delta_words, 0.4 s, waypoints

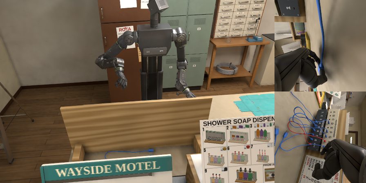R -157 772 1242, -43 68 -59, 81 0 -59, 16, tips 14 20 91, 14 60 91, 5 37 63, -9 34 56, -18 33 49. L 447 1015 1362, 73 68 2, -3 1 100, 4, tips 15 -26 90, 17 -49 92, 6 -37 57, -8 -33 51, -18 -33 46. Base. Camera 1019, -2 54 84, 100 4 0

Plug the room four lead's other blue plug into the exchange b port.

R right 0 tipaway 0 open 1t500499500i500501500m500500500r500500500l501500499 L left 2 up 18 near 3 cw 2 close 4t501493497i501508495m500500497r500499497l500499497 B500500500
